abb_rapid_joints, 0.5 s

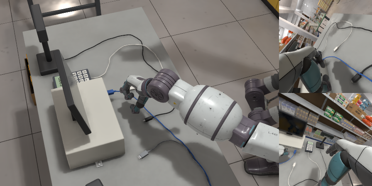R joints 147 18 -80 100 79 -98 81, 682 127 367, 0 0 -100, 100 0 0, 119, tips 21 -14 152, 30 130 154, 6 130 155. L joints 89 76 -51 108 88 -50 -42, 749 407 75, 41 15 -90, -47 88 -7, 15, tips 25 -34 134, 26 -83 135, 9 -54 92. Torso joints 335. Camera 625 1269 1152, 6 -65 -76, -100 -8 -1
T_ROB_R: MoveAbsJ [147.4,17.5,-80.1,100.1,78.6,-97.8,80.8], vmax, fine, tool0;
T_ROB_R: g_MoveTo 119.0;
T_ROB_R: Set_thumb [21.3,-13.5,151.9];
T_ROB_R: Set_index [30.0,129.5,153.6];
T_ROB_R: Set_middle [5.7,130.2,154.5];
T_ROB_L: MoveAbsJ [88.8,75.7,-51.1,108.2,88.4,-50.2,-41.9], vmax, fine, tool0;
T_ROB_L: g_MoveTo 14.5;
T_ROB_L: Set_thumb [24.5,-33.8,133.5];
T_ROB_L: Set_index [26.0,-83.1,135.2];
T_ROB_L: Set_middle [8.8,-54.4,92.4];
Set_torso [334.7];

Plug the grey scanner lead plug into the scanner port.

T_ROB_L: MoveAbsJ [81.6,89.7,-50.1,108.1,98.9,-41.4,-48.6], vmax, fine, tool0;
T_ROB_L: Set_thumb [24.6,-33.6,133.5];
T_ROB_L: Set_index [26.0,-83.2,135.2];
T_ROB_L: Set_middle [8.8,-54.4,92.5];
